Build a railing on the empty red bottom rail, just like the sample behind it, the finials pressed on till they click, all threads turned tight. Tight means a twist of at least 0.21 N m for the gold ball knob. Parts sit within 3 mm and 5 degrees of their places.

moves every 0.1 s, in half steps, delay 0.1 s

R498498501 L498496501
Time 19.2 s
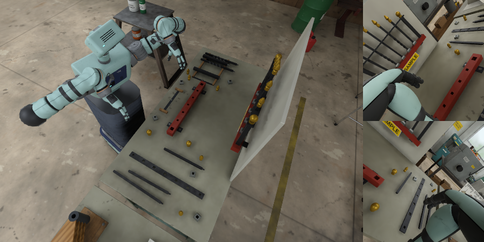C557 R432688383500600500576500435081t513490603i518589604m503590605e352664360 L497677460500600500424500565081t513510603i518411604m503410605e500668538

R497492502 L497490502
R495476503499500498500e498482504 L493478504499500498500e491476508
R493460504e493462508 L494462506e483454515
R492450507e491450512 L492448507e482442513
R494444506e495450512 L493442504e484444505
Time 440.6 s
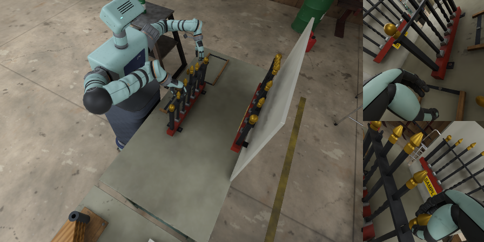C557 R501684409508600496600492503016t513525604i520552605m504554605e432626350 L537717524500600500455500589032t513483604i520438605m505438605e473697585

hold
hold
hold
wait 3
R496484500 L492502498500504500500t500504500i500496500m500496500
R495468498 L485506497500510500500
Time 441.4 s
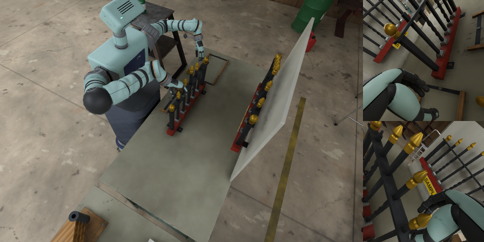C557 R501683409508600496600492503032t512517605i520562605m505562605e432626350 L536717523500600500455500589032t513483604i520438605m505438605e472697585

R490450494 L475514495500516500500
R481438485 L468522495500522500500
R470450466 L462526493500528500500
R459468445500498500500 L459530491500530500500
R450488425501498502500 L459530491500530500500
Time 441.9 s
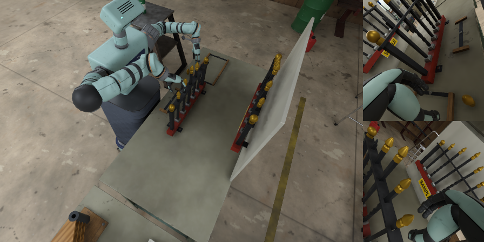C557 R498672405508600496600492503032t512517605i520562605m505562605e423623348 L530722523500600500471500596039t513486604i520435605m506434605e469701584

R446504413502498504500 L459530492500528500500
R443510411 L465532494500524500500e484524491
R443510411501498502500 L472534495500520500500e487524489
R443512411499498503500 L485526497500512500500e491518491
R445516414500498504500 L493516499
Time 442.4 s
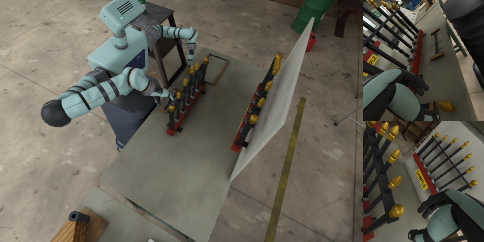C557 R484672383508600498600493505032t512517605i520562605m505562605e396634341 L521732520500600499495501600039t513487604i520435605m506434605e464707582

R447530422500498504500 L496508500
R449544427499498503500
R451560435499498503500
R453570443500498504500
R455574447500498504500
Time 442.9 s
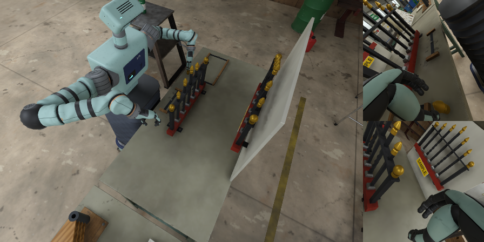C557 R470683361505600499600495507032t512517605i520562605m505562605e372644344 L520735520500600500497500600039t513487604i520435605m506434605e463708581

R455576447500498504500e459522517
R454576448500496504500
R456576449
R457570450501498502500
R463562456499498503500
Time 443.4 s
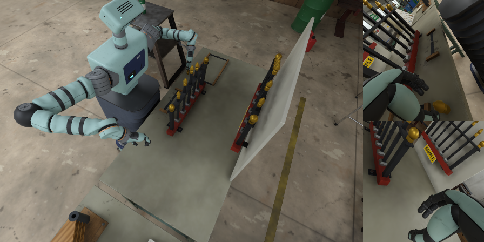C557 R456707345502600500599498510032t512517605i520562605m505562605e361649350 L520735520500600500497500600039t513487604i520435605m506434605e463708581

R473544467499498503500
R482526480
R492510493
R497500499
hold
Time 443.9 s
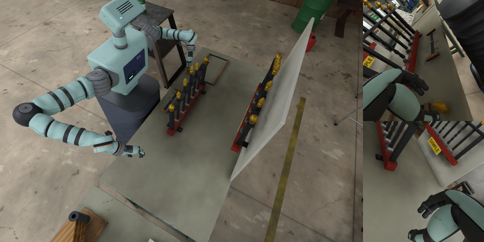C557 R451717339501600501599499512032t512517605i520562605m505562605e361649350 L520735520500600500497500600039t513487604i520435605m506434605e463708581

hold
hold
hold
R501496502
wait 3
L501514502500502500500
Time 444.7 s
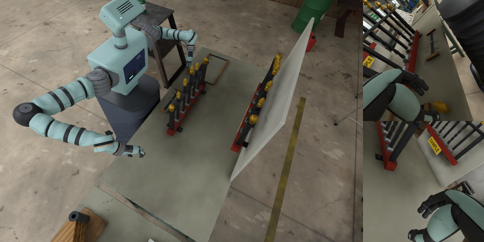C557 R451716339501600500599499512032t512517605i520562605m505562605e361649350 L520735520500600500497500600039t513487604i520435605m506434605e463708581

R498498501 L501530502
L501540502
L501544502
L498532501
L498516501503500501500
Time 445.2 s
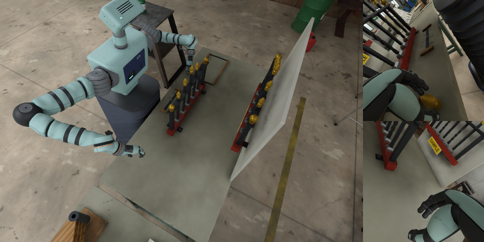C557 R451717339501600500599499512032t512517605i520562605m505562605e361649350 L520745520500600499498501600039t513487604i520435605m506434605e460714578

L498506501
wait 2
Lt500497500i500503500m500502500
Lt500495500i500505500m500505500
Lt500495500i500505500
Lt500496500i500505500m500505500
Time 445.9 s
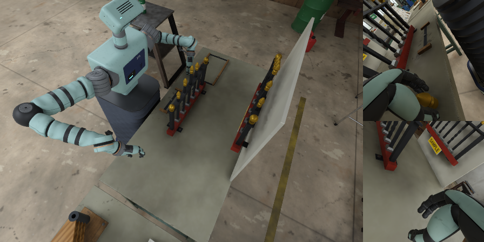C557 R451717339501600500599499512032t512517605i520562605m505562605e361649350 L520746521500600501498499600033t513483604i520438605m505438605e460714578

Lt500497500i500505500m500505500
Lt500497500i500505500m500505500
Lt500497500i500505500m500505500
Lt500497500i500505500m500505500
Lt500496500i500505500m500505500
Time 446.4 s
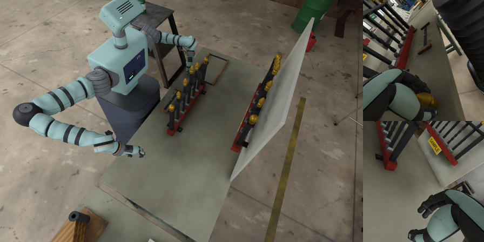C557 R451717339501600500599499512032t512517605i520562605m505562605e361649350 L520746521500600501498499600022t513479604i520445605m505444605e460714578

Lt500496500i500505500m500505500
Lt500496500i500505500m500505500
Lt500496500i500505500m500505500
Lt500497499i499502499m500501499
Lt501490497i499504498m500504498
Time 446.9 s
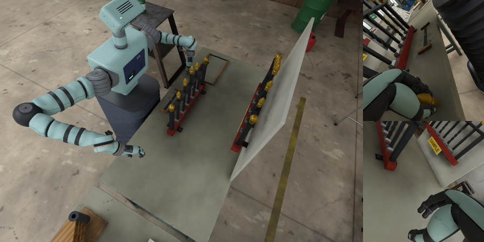C557 R451717339501600500599499512032t512517605i520562605m505562605e361649350 L520746520500600501498499600012t513476605i520451606m506451606e460714578

Lt501483494i498507497m499507496
Lt501482494i498509497m499508496
Li498510496m499510495
hold
hold
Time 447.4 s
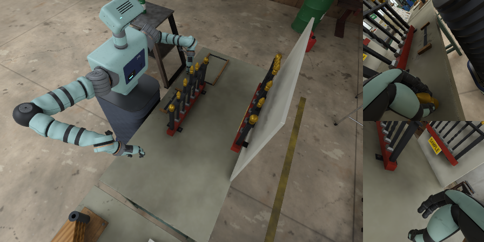C557 R451717339501600500599499512032t512517605i520562605m505562605e361649350 L520746520500600501498499600009t513473604i520451605m505450605e460714578

L500490500e499504498
L498478501
L498460501500498500500
L496442502
L495424503500496500500
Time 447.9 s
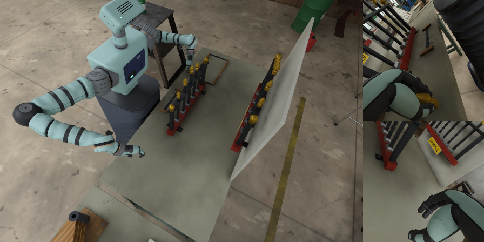C557 R451717339501600500599499512032t512517605i520562605m505562605e361649350 L520742521500600501497499600009t512473604i520452605m505451605e461712579

L493410504500492500500e515444528
L493402504503490501500e517440527
L490398503503490501500
L493398499501488502500
L497400495501488502500
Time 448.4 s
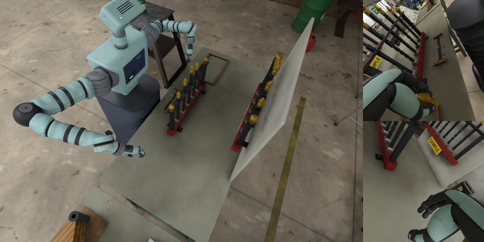C557 R451716339501600500599499512032t512517605i520562605m505562605e361649350 L518717521500600503490497599009t512473604i520452605m505451605e465696587

L503402485503488501500
L511404474501486502500
L518408461501482502500
L521412450500482500500
L519416442499482498500t503484494i498509497
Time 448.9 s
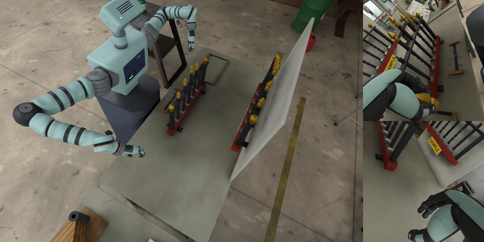C557 R451716339501600500599499512032t512517605i520562605m505562605e361649350 L520691516498600505477495597009t512473604i520452605m505451605e476675589

L516422437499482498500
L515432431497482499500
L516444425496482497500
L523466420496484497500
L527488415496486497500
